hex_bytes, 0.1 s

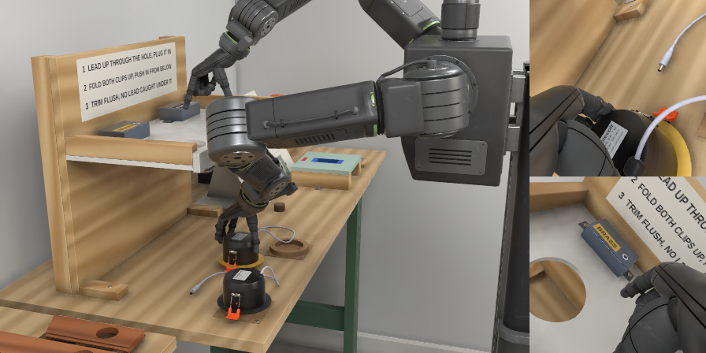R -116 230 1312, 0 100 0, -99 0 16, 60, tips 13 -11 103, 13 88 104, 6 37 62, -9 34 56, -18 33 50. L -56 543 1338, 0 100 0, 69 0 -72, 81, tips 13 7 104, 18 -87 105, 3 -86 105, -11 -83 102, -24 -80 90. Base. Camera 588, 0 28 96, 100 1 0

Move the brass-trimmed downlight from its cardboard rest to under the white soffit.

8008008008008008004158008008008008008008008008008008008008008008008027FA7717FE7FF7F203C800800800800800800800800800800800800800800800800800800
